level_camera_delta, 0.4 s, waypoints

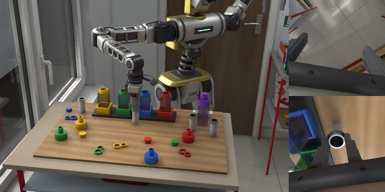R -39 749 1511, 0 100 0, -13 0 -99, 30. L 640 392 1885, 0 100 0, 88 0 48, 110. Base. Camera 847, 0 42 91, 100 0 0

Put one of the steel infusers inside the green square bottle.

R490395517500500500496 L500500500 B500500500
